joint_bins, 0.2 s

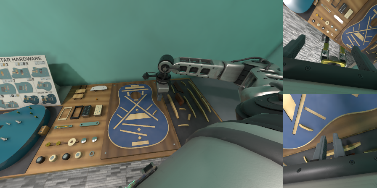R joints 51 71 -61 117 -104 88 -15, 369 -316 85, 0 0 -100, 85 -52 0, 16. L joints 148 15 -132 58 146 -105 30, 458 159 497, 0 0 -100, 0 -100 0, 110. Torso joints 421. Base. Head -31 46. Camera 109 -41 492, 59 -35 -72, -51 -86 0

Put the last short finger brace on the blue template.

115 161 128 140 134 108 122 37 128 128 128 128 128 128 128 255 128 128 128 128 128 128
